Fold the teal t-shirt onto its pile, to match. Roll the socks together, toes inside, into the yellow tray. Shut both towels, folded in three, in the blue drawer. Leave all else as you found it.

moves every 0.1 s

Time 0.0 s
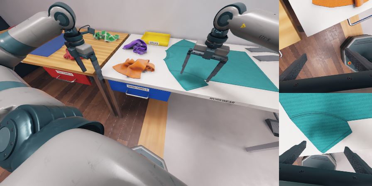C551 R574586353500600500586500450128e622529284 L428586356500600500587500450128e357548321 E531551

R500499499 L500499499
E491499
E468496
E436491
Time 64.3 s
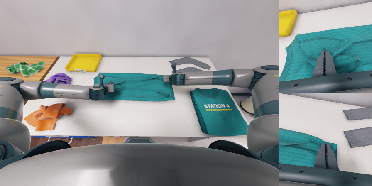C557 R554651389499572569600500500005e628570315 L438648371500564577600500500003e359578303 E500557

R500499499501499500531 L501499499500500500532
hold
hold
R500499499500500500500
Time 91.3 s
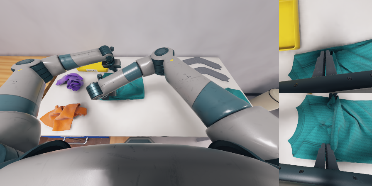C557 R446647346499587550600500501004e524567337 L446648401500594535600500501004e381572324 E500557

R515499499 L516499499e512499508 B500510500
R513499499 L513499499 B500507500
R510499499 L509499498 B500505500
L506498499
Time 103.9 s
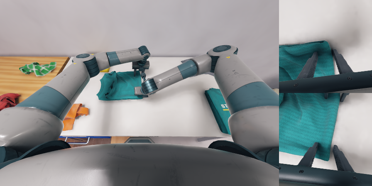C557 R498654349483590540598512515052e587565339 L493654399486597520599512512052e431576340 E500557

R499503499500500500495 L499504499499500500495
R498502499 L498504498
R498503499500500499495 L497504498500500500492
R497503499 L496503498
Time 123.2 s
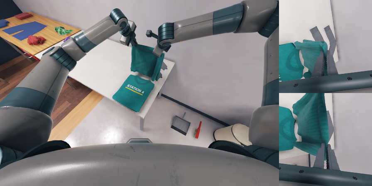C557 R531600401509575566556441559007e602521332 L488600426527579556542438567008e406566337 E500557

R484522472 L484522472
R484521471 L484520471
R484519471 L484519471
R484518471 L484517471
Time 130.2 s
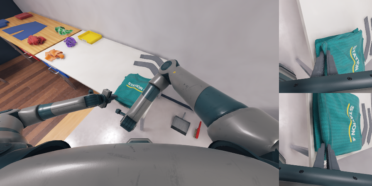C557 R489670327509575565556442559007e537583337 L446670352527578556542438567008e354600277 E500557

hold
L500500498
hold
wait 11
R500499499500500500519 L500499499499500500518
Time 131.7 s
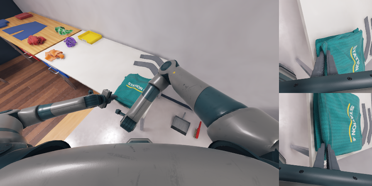C557 R489670327509575565556442559007e537583337 L446670351527578556542438567008e354600276 E500557

R500498499
L501497499500500500500
R501497500
hold
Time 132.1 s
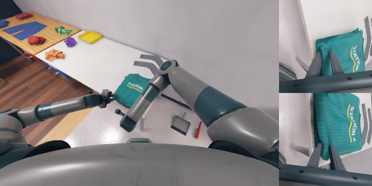C557 R489669327509575565556442559026e537583337 L446670351527579556542438567026e354600276 E500557

hold
R501499499
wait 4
L502499500
R502500499
hold
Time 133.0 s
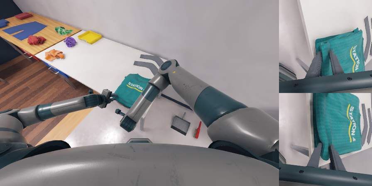C557 R489669327509575565556442559026e537583337 L446670351527579556542438567026e354600276 E500557

hold
hold
hold
R497493495 L498493495
R494486491 L495486489
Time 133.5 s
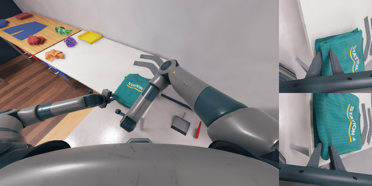C557 R489669326509575565556442559026e537583337 L446669351527579556542438567026e354600276 E500557

R490477485 L491477483
R489472481 L489472479500500501500e484479492
R492469481500502501500e483488500 L491470482500502502500
R499470484499505501500e485480503 L495470488499505502500
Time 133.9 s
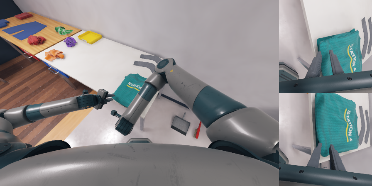C557 R486660321509576565557442559026e532580337 L443661345527579555543439566026e349594274 E500557

R506471488497508502500e490472506 L498472495498508503500
R510473490495510503504e495467508 L499473498497511504505
R513474490494511504500e499464509 L499474501497513504500
R516474491494511504500e502463508 L497474502496513504500
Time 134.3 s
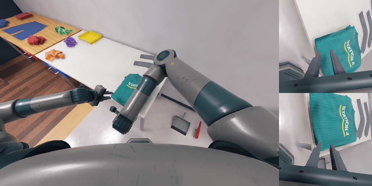C557 R488651318513579560565448555030e529570339 L442652345530582550553443562031e346586275 E500557

R519475490494512504500e506462509 L496475503496513504500
R522475490494512504504e509461508 L495476504496513505503
R524476491494512504500e512459508 L493477507497514505500
R527476492494512503500e516458508 L492477509497514505500
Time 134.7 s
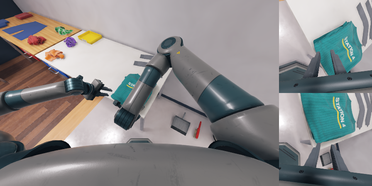C557 R495643315517584552574454550034e532558341 L439645347532585541565448556034e344578278 E500557

R531478493494512503500e527466509 L490478511497514504500
R534478493493512504504 L489478512496513504504
R538479494494512504500 L487479514496513504500
R541480496494512504500 L487480515497513505500
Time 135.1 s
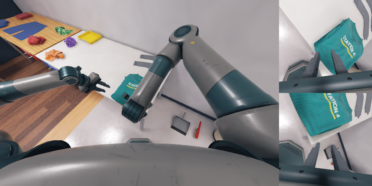C557 R506637313519588543582461542038e542549344 L435639351534588532575454547038e343571281 E500557

R544481498494512503500 L485481517497513505500
R540484499494511503500 L485483518497513504500
R528490500 L489488513498509503500
R515495499
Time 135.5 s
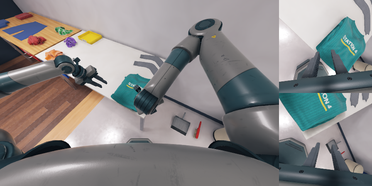C557 R517632313521591536587466535038e559544345 L430634356534591525582458538038e343567283 E500557

hold
hold
hold
hold
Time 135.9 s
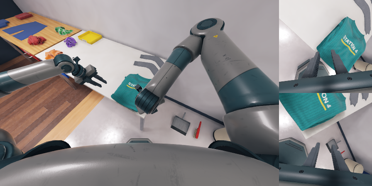C557 R518632313521591536587466535038e561544345 L430634357534591525583459538038e344566284 E500557

R502500499500501500500
R502500498499501500500
R503502495498503500500
R505503491496504500500e506499500
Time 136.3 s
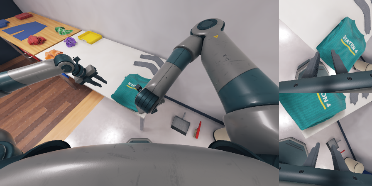C557 R518633313522592534588467534038e561544345 L430634357534591525583459538038e344566284 E500557

R507505487493506500500e508499500 Le500500501
R509507483491509500500e511499499
R510508479489511500500e514501499
R510508474487514500500e516503499
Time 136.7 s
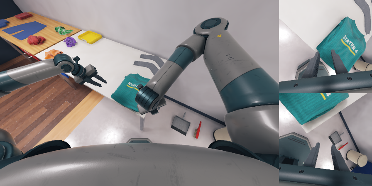C557 R521634308524594524590469529038e564544345 L430633357534591525583459538038e344566284 E500557

R510507470484516500500e520503498
R509507465482519501500e522503497
R507505460480522501500e525503497 Le501499502
R504501457479525501500e527504497
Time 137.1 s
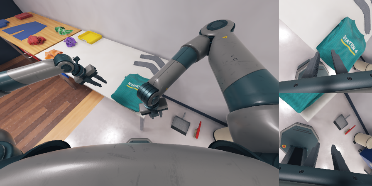C557 R524637296527596497596474513038e570545345 L430633357534591525583459538038e343566284 E500557

R498498454477528502500e529505496 L501499499
R492493453476532502500e530505495
R485488454475535502500e533505494
R478482457473538502500e534505492
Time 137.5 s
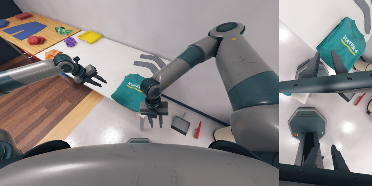C557 R521634281518591463596475485038e579546343 L430633357534591525583459538038e343565284 E500557

R469476462472541503500e536506490
R461470470472544503500e538505489
R453465481471547502500e537506488 L501499499
R446461495470549502500e539507487
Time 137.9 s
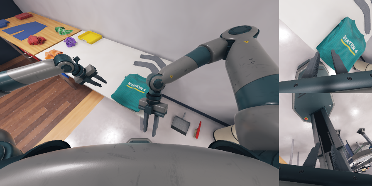C557 R508625272490575434580466450038e590547340 L430633357534591525583459538038e343565284 E500557

R441457511470552502500e541510484
R439456530470555502500e542510482 Le501503501
R441456549469557501500e542508481
R447460569468558501500e543511479
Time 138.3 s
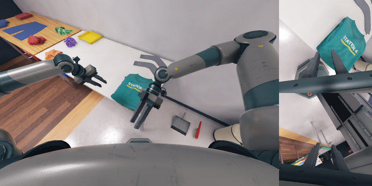C557 R488611281447551432540445427038e602549336 L430633357534591525583459538038e343566284 E500557

R456463589468560501500e543509477
R469469606468561500500e541508476
R486478620467562499500e540510474
R503486630466562499500e538509474
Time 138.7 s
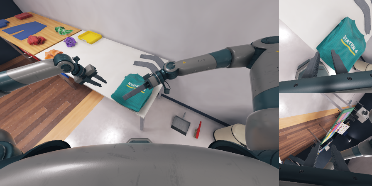C557 R477601316411532467492419442038e615551328 L430633357534591525583459538038e343566284 E500557

R521494637465563499500e535509474
R537499640463564500500
R550502639461564501500
R559502633459563504500
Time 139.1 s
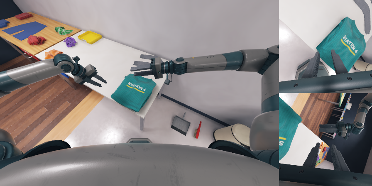C557 R488601361407531521468405497038e625552321 L430633357534591525583459538038e343566284 E500557

R565501622458562507500e511498491
R570501608459561511500e505501495
R573503592460559513500e503502497
R576506576461557515500e501500499
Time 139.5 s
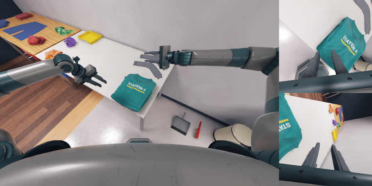C557 R510602397432542560496416554038e628551318 L430633357534591525583459538038e343566284 E500557

R578509560463555516500
R577511545465553516500
R574512531467550516500
R569512518469548516500
